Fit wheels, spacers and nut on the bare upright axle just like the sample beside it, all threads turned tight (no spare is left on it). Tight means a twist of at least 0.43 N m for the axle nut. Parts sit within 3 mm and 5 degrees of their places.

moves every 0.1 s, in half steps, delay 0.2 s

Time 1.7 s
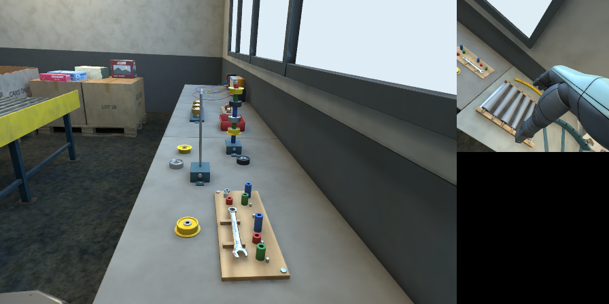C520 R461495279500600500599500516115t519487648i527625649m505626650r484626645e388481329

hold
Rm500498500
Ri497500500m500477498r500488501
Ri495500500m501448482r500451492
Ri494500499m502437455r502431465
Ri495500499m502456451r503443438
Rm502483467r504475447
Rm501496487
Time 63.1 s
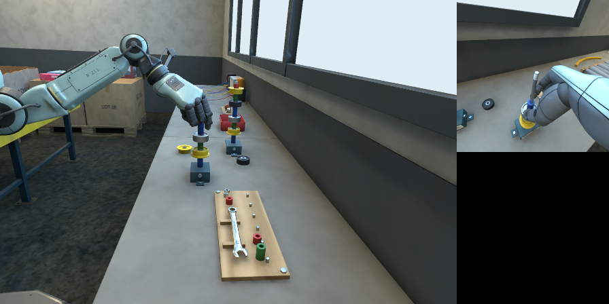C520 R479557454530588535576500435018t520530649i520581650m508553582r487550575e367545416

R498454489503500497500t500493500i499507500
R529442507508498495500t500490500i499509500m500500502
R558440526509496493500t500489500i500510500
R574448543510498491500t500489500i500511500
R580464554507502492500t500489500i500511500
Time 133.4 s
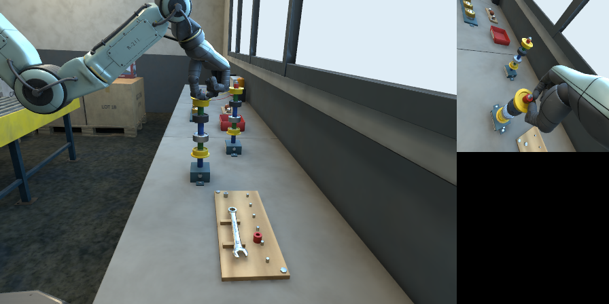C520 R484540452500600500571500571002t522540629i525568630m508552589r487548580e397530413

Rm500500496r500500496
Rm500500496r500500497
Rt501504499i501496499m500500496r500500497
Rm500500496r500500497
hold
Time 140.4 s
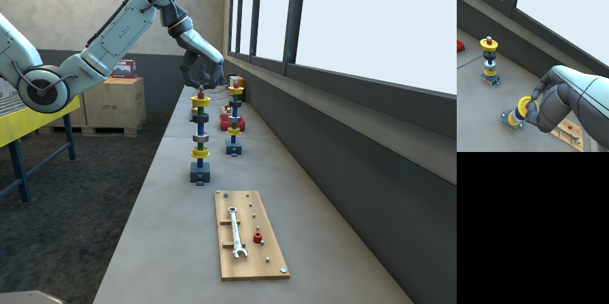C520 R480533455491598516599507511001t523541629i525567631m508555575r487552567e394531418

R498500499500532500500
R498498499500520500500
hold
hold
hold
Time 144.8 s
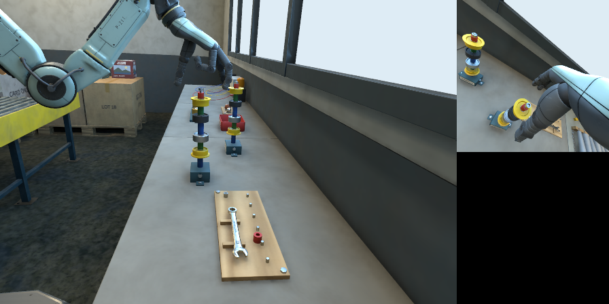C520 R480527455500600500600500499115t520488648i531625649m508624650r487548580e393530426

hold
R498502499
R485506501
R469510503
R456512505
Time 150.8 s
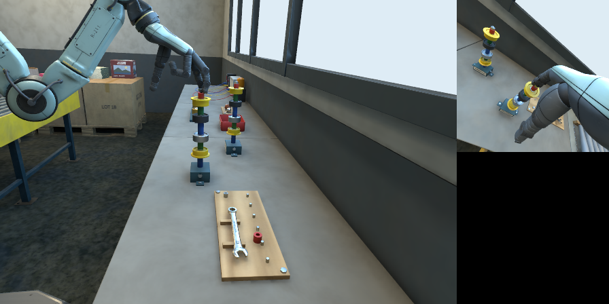C520 R463531453501600500600499503115t520487647i537627648m507627650r487548580e381538422

R469502565i498500500m504505499
R463500520
R481498461i501501500m502500500
R498500431
R510500423m496497501
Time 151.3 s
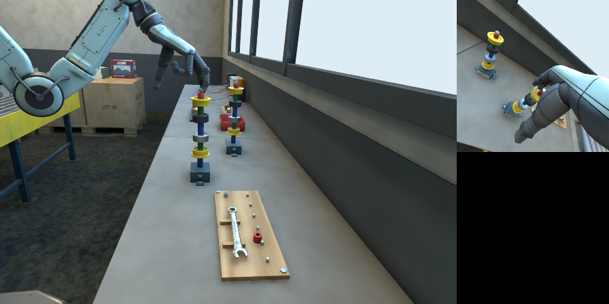C520 R463531462501600499600499499115t520487647i530625649m508626650r487548580e381537427

R531500458m488495502
R544500513m491487503
R512500552i496497501m498497500
R466500568m500501500
R461500524m501502500
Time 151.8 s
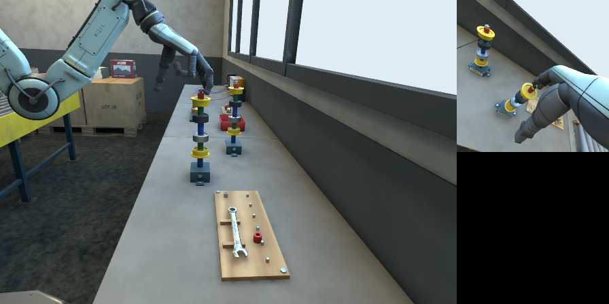C520 R468531454500600500600500500115t520487647i531626649m508625650r487548580e384536424

R482498463
R499500429
R510500423m496499500
R533500457m487498500
R552500498i496502500m482493502
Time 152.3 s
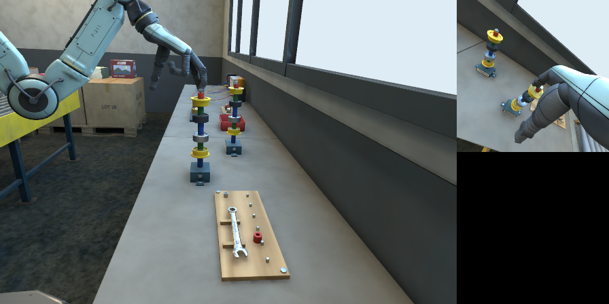C520 R462531458501600500600499503115t520487647i532623650m519627649r487548580e380538424

R514500542m494495501
R466500562m501499500
R460500528m502501500
R480500469m502499500
R498500431
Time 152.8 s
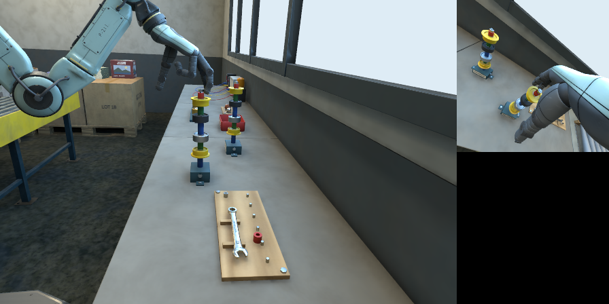C520 R465532461500600500600500499115t520487647i531625649m506627649r487548580e382536427

R510500423m497498501
R533500457m490496501
R547500505m487487503
R511498549i497497501m495496501
R466500566m499501500
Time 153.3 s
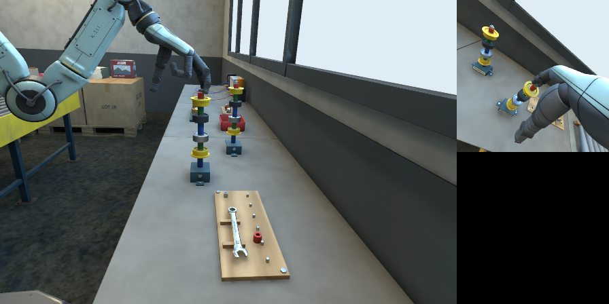C520 R465532453500600500600500502115t520487647i533628648m511628649r487548580e382538422

R463500525
R484498464
R498500431
R507500424i501500500m496499500
R531500458m487496501
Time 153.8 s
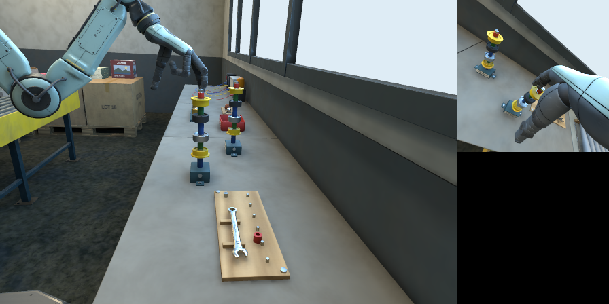C520 R462532460501600500600499500115t520487648i530625649m513627649r487548580e381537425

R546498509i498500500m487486503
R513498550i496497501m497497501
R466500566m501500500
R463502525m502501500
R482500463
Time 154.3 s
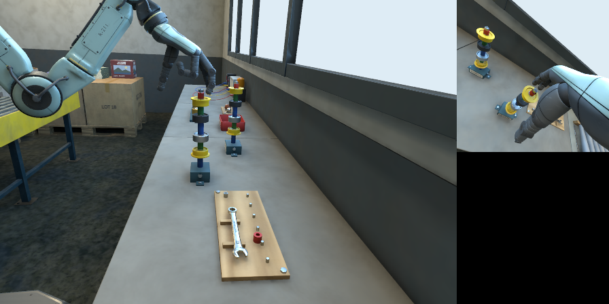C520 R467532457500600500600500499115t520487648i531626649m506624650r487548580e384536425

R499498429i501500500
R508498422m496498501
R531500458m488496501
R544500513m489487503
R512498552i496496502m497497501
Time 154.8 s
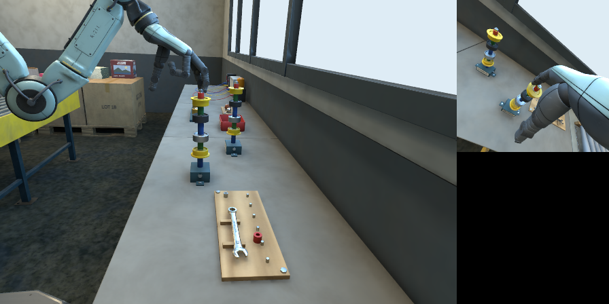C520 R463532454501600500600499503115t520487648i534626649m516636647r487548580e381538422

R468500567i499499501m501500500
R463500525
R480498467
R497500456
R505502470m496500500
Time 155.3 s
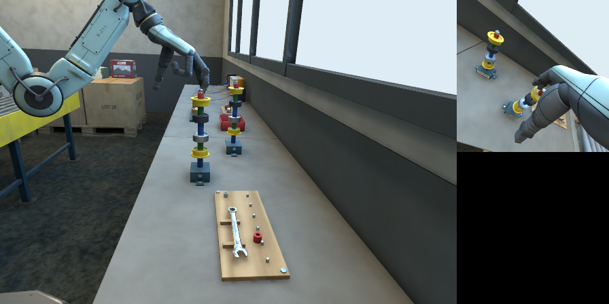C520 R463532462501600499600499499115t520487648i531624650m508625650r487548580e381537427

hold
Rm492500500
R504500478m491500500
R506500455m489500501
R510500433m488500501
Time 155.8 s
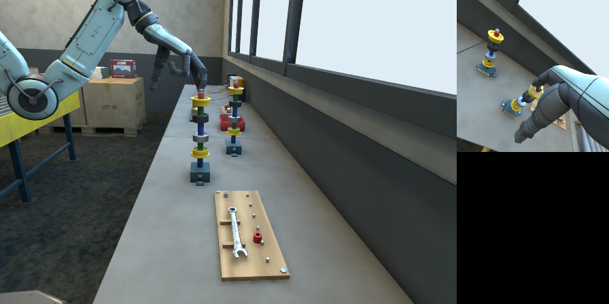C520 R462532459501600500600499502115t520487648i531623650m516625649r487548580e380538425

R532500461m485494502
R546500515i496500500m494493501
R514502554i493500500m502499500
R468502567m504501500
R462500522i499502499
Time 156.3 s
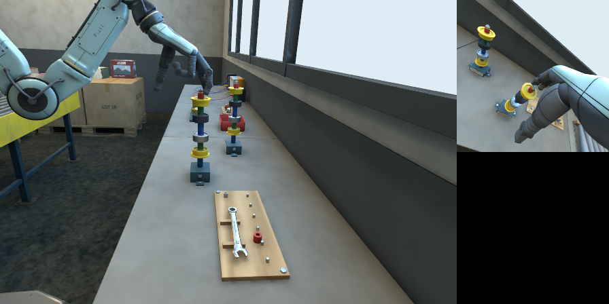C520 R468531454500600500600500501115t520487647i532624650m504625650r487548580e384536423

R482498463m502500500
R499498429
R510500423m496498500
R533500459m490495501
R545500511m491487503
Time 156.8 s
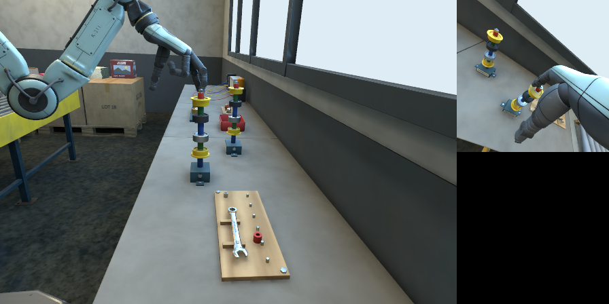C520 R462532458501600500600499502115t520487647i532620651m520630649r487548580e380538424

R515500544i496506498m497497501
R468500561i498506498m499500500
R462500522i500504499m500501500
R481498465
R498500433
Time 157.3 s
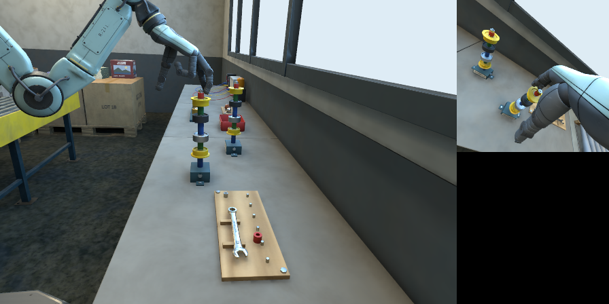C520 R465532461500600500600500499115t520487648i531623650m508626650r487548580e382536427

R509500424m496499500
R533500457m488498500
R555500497i497500500m481498501
R520500531i497500500m484493502
R468500556m498498501
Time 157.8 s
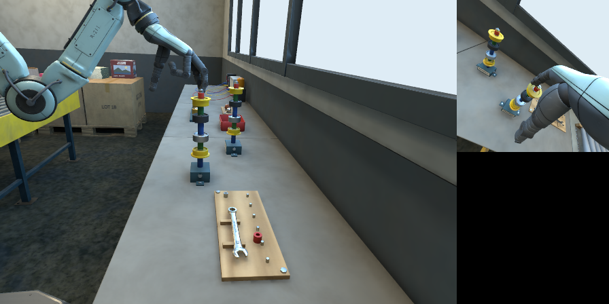C520 R464532456501600500600499505115t520487647i534625649m518631648r487548580e382538422

R460500528m503500500
R479498471m503498500
R496500432m502496500
R508500422m497494501
R532498456m491492502
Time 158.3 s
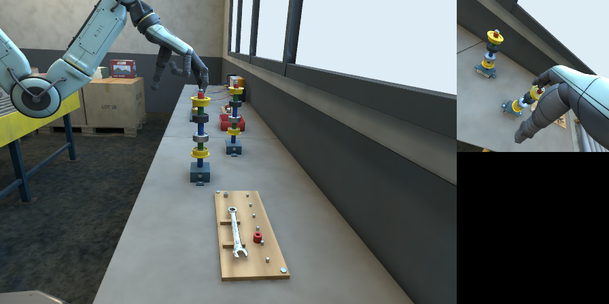C520 R462532460501600499600499500115t520487647i531625649m512630649r487548580e381537425

R546502509m490486504
R515502551i495497501m497497501
R469502565i499499500m498501500
R462500522m500503499
R482498463
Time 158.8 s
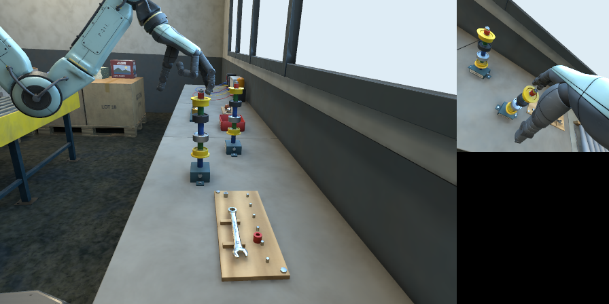C520 R467532457500600500600500500115t520487647i531625649m508623650r487548580e384536425

R499498429
R510500423m496498501
R531500458m487494502
R546504513m492491502
R541502528i497496502m498498500
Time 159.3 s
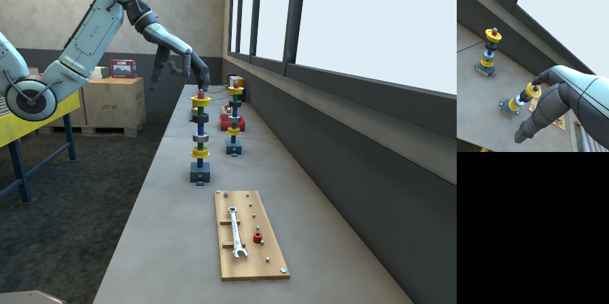C520 R463531454502600500600498502115t520487647i535627648m514633648r487548580e381538422

R518500520i499499501m501501500
hold
R499498497
R499498497i501501500
R501500498
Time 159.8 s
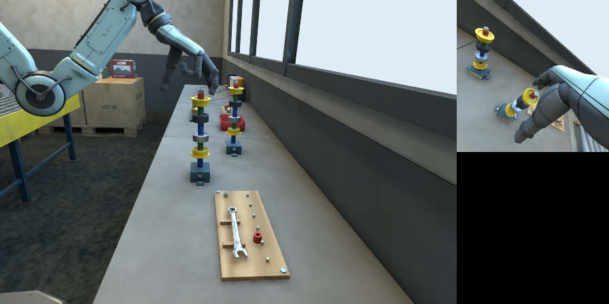C520 R470532456500600499600500499115t520487647i530624650m508626650r487548580e385535425

R503492499t500503501i500497500m500497500
R505472491t500506501i500493500m500493500
R514470469503498499500t500509501i500491500m500491500
R532500439504498500500t500510500i500491500m500490500
R544530418504498501500t499510500i500490500m500490500
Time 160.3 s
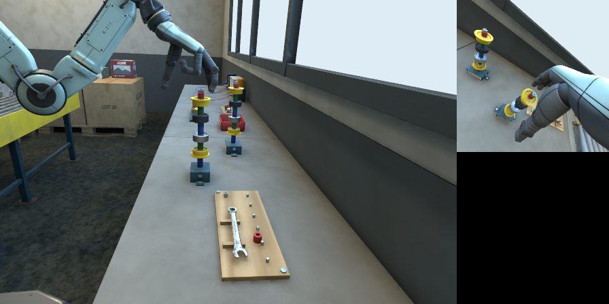C520 R470529455500600500600500499112t520490648i531619650m508622650r487548580e387534425

R546544413504496500500t499510500i500490500m500489500
R543550414504496500500t500510500i500490500m500489500
R540554417504498500500t500511500i500490500m500489500
R539556419503498499500t500511500i500489500m500490500
R539562421501498498500t500510500i500489500m500490500
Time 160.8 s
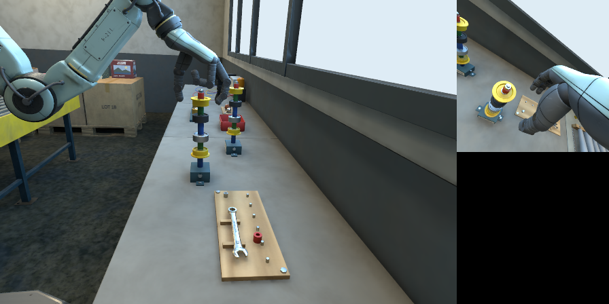C520 R481536435500600504600500502078t519507649i531603650m508605650r487548580e389536413

R536566422501498498500t500509500i500495500m500495500
R535568425501498498500t500502500i500497500m500495500
R535568425499498497500t500502500m500496500
R534570427498498499500t500500499m500499500
R534570427498498499500t500505499i500496499m500498499r500500498
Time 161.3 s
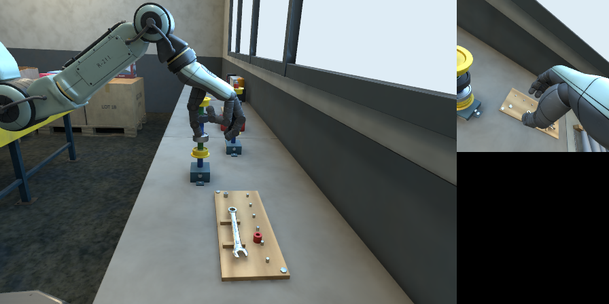C520 R492553413500600506600500504052t519521649i531591650m508592650r487548580e387538402

R534570427499498497500t500502500i500499500m500499500r500501500
R534568427497496497500t500502500m500498500
R533568429t500500501m501500500r500500501
R530560439498498499500
R521542455m500501500
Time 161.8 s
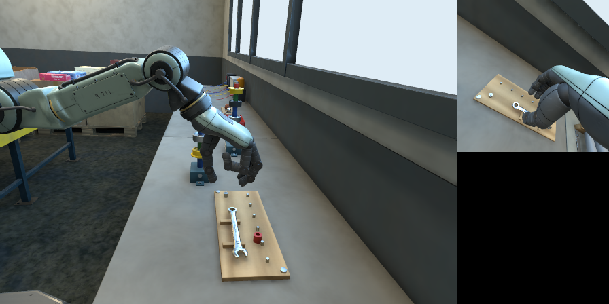C520 R501573392500600504600500507046t519523648i531588650m508589650r487549579e389536393

R512526473497498497500
R504510489
hold
hold
hold
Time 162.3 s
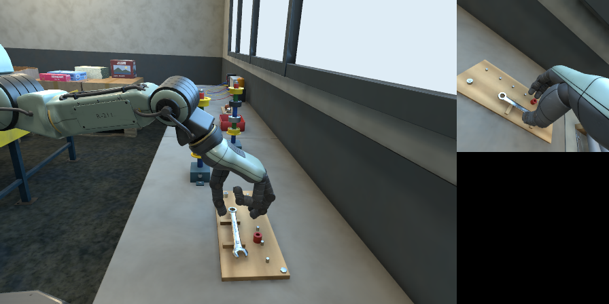C520 R506583381500600503600499509047t519523649i531589650m508589650r487549580e393533389

R502512501t500504500i500497500m500497500
R499524502499502502500t500506500i500495500m500495500
R497534501t500506500i500495500
R497538501500502500500t500505500i500495500m500495500
R500536500t500505500i500495500m500495500
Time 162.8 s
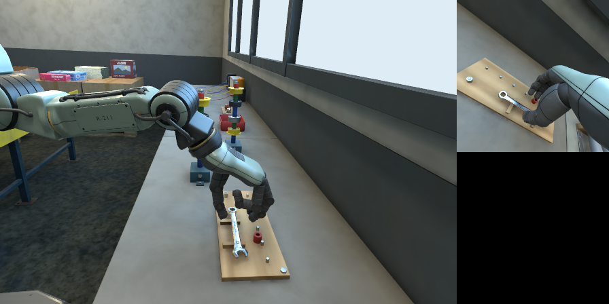C520 R506586381500600503600500508040t519527649i531586650m508586650r487549580e392533389

R500528500501502498500t500505500i500495500m500495500
R500516500t500505500i500495500m500495500
R498508499t500505500i500495500m500495500
R500502500t500505500i500495500m500495500
Rt500505500i500495500m500495500
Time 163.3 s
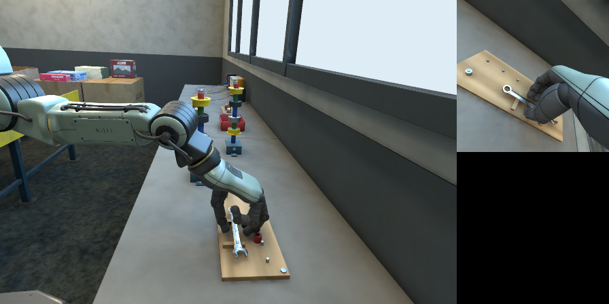C520 R506594381500600503600499507024t520535649i531578650m508579650r487549580e392534389

Rt500506500i500495500m500495500
Rt500506500i500495500m500495500
Rt500501499m500495500
Rt500505498i500498499m500499499
Rt501511496i499496498m500498498r500500497
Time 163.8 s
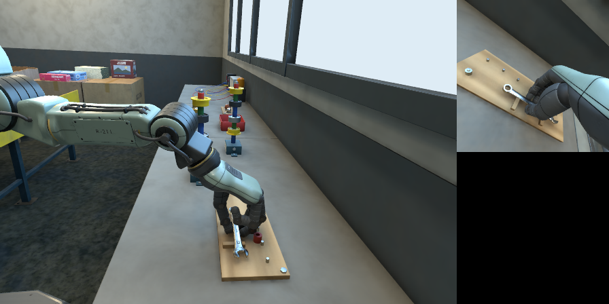C520 R506594381501600503600499507011t520541650i531571650m508571650r487549580e392534389

Rt501516495i499495498m500496497r500500496
Rt501514496i499494498
Rm499494498r500500497
Rr500500497
Rr500500497
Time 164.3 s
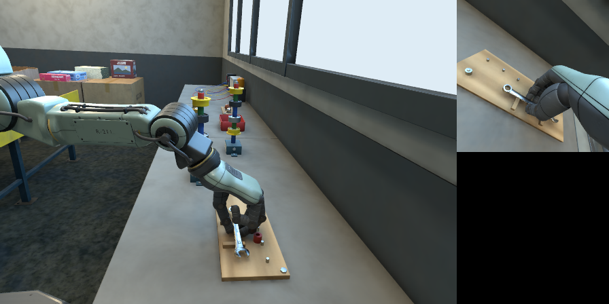C520 R506595381501600503600499507009t520543648i531570650m508571650r487549576e392534389

R500496500r500501497
R499476502m500494497r500501497
R497452507
R491430524497496501500r500501497
R484416541496492500500
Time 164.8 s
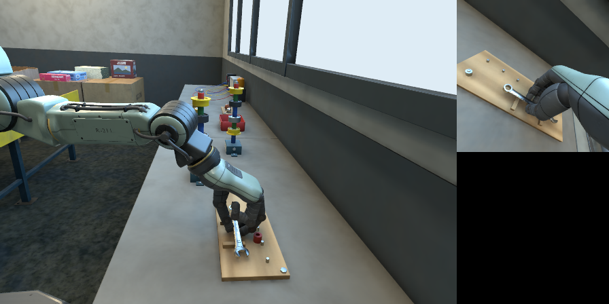C520 R506592381500600503600499507009t520543649i531570650m508571650r487549571e392534389

R482412553496492500500
R479414556496490500500r499501499
R480416559496490500500
R480416559495490502500
R480414559493492502500
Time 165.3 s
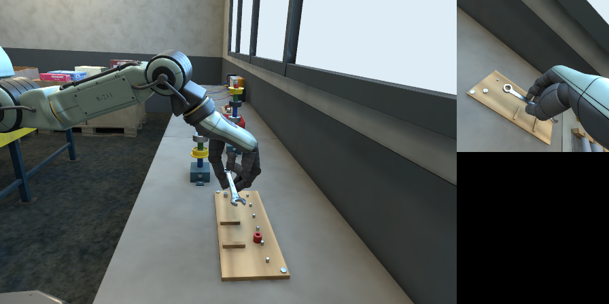C520 R502570392501600500599499513009t520543649i531570650m508571649r486551568e389536394

R481414561494494500500
R482414564496494500500
R482416566494494500500
R479420567489496500500
R475424572485496499500
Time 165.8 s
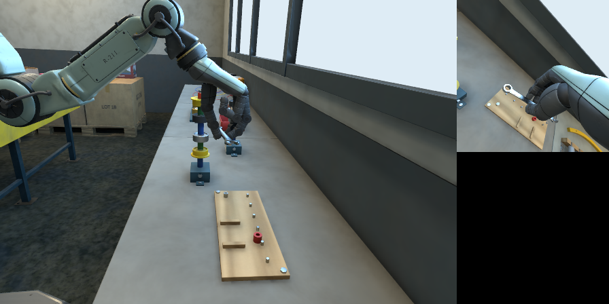C520 R496547408502600494598499520009t520543649i531570650m508571649r486551568e393534401

R471428577482496497500
R468432580478494496500
R467440582476494495500
R467452577478494496500
R475484559486496497500
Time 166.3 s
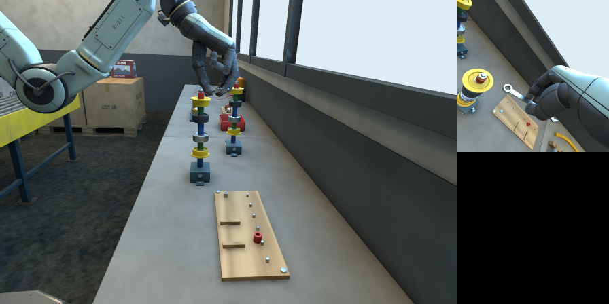C520 R489526428506598479597499524009t520543649i531570650m508571649r486551568e398529414

R487512536492498499500
R494516515
hold
R501500498
hold
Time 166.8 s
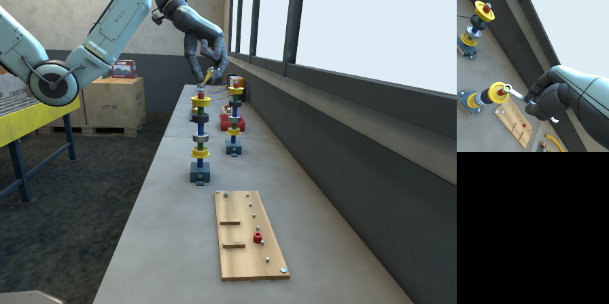C520 R484522441509594467596500527009t520543649i531570650m508571649r486551568e395529424

R500502500501500498500
R498508499504500495500
R496512499505500491500
R497510497t502512497i498493498
R498506499
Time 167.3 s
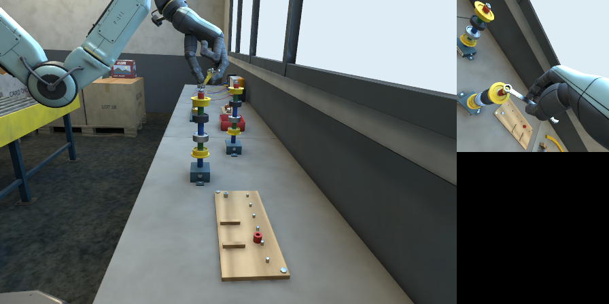C520 R484523441511594469596498527009t520543649i531570650m508571649r486551568e394530424

R501504498
hold
R501500496
R500502494504500501500
R501508492514500503500
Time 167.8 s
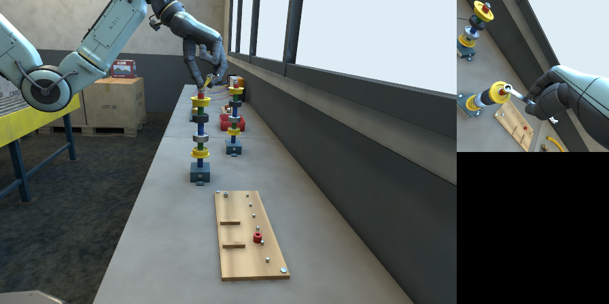C520 R484525440513594470596495527009t520543649i530570650m508571649r486551568e392532422

R504512489524500505500
R502516488527500508500
R502516490527500508500
R503516493523500507500
R502512494518500505500
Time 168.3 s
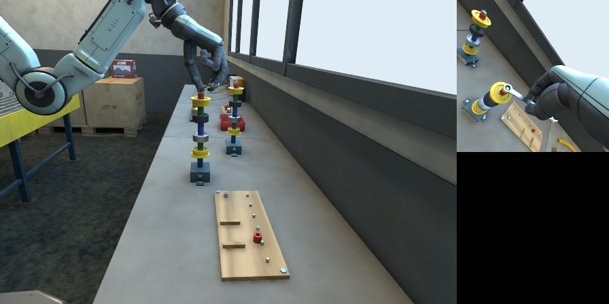C520 R484528439509598485596495526009t520542649i530570650m508571649r486551568e392533417

R501506498510500502500
R499502497
hold
hold
R500504500506500502500
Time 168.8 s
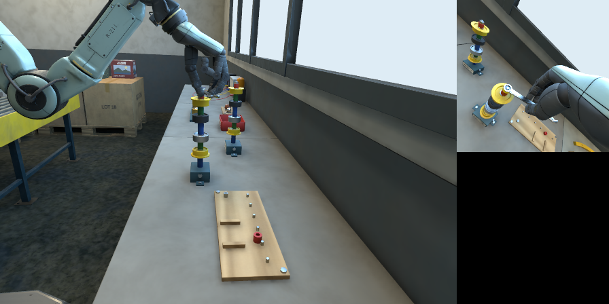C520 R484531438506600498596495526009t520542649i530570650m508571649r486551568e392534413

R501508498509500504500
R501508498
R501506498504500501500
hold
R500500500
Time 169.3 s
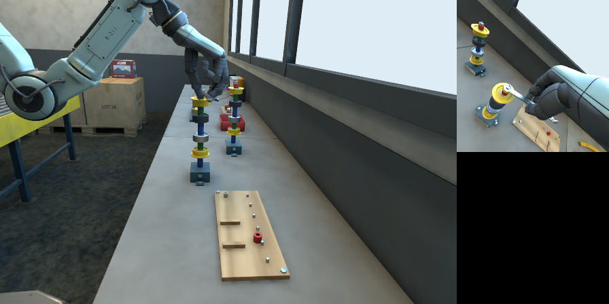C520 R484532438504600503597495526009t520543649i530570650m508571649r486551568e392534412

hold
hold
R494498500498512499500
R486498497499522497500
R482500497501526498500
R482502497500526500500
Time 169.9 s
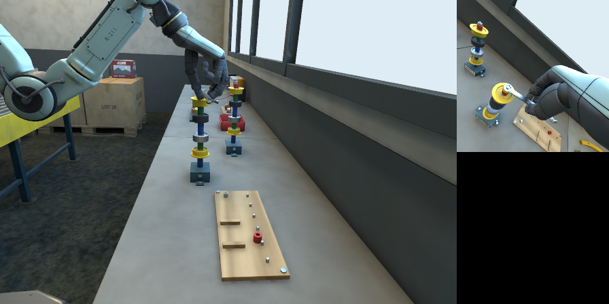C520 R484532438504600503597496522009t520542649i530570650m508571649r486551568e391534412

R484500498499526502500
R481500499499526502500
R480502501500526500500
R478502500500526500500
R478500502499526502500
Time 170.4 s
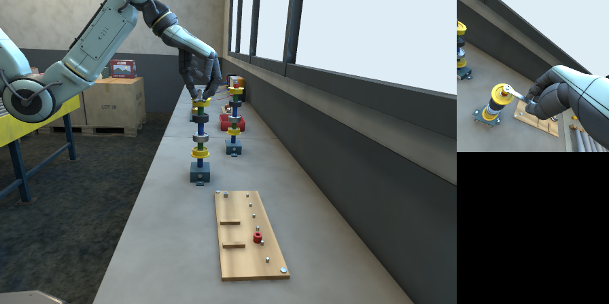C520 R480532437505600503600495497009t520544649i530571650m508572650r486551568e387536415

R480500503499524502500
R487502501499514502500
Rt501509497i499491497m499490496
R491500501499502502500
hold
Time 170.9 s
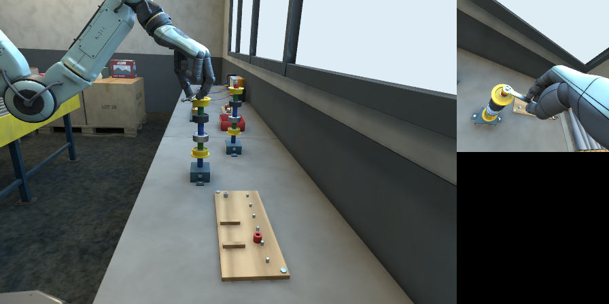C520 R476532438506600502597494476009t519545649i530572651m508574650r486551568e384537418

hold
R503500499499484502500
R510500497499472502500
R512500496500476500500
R510500497503484499500
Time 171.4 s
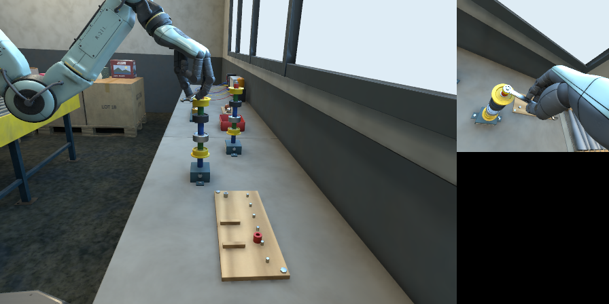C520 R476532438506600501598495480009t519544649i531571650m508573650r486551568e385537418

R507500498506490500500t502512496m500494498
R503500497508494501500
R501498496509496499500
R499498497511498498500
R499498497513502499500
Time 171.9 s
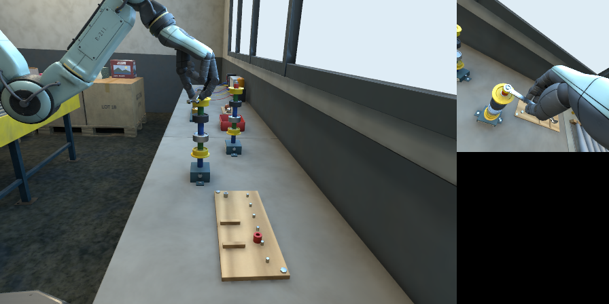C520 R479532437505600506600496494009t520543649i531570650m508571650r486551568e386537414

R499498497511504500500
R499498497508502501500
R500498500506500500500
R500500500504500500500
hold
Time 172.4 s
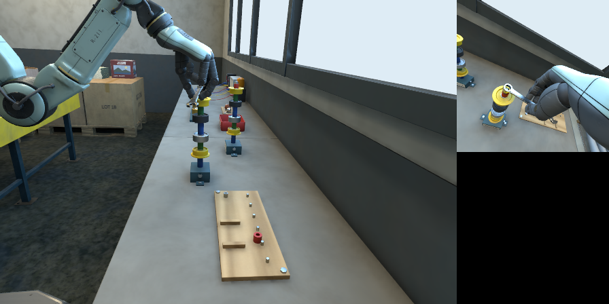C520 R478532437506599516600496493009t520542649i531570650m508570650r486551568e385538412

hold
hold
R502492477500500504500
R507490453501500509500
R521512433500498506500
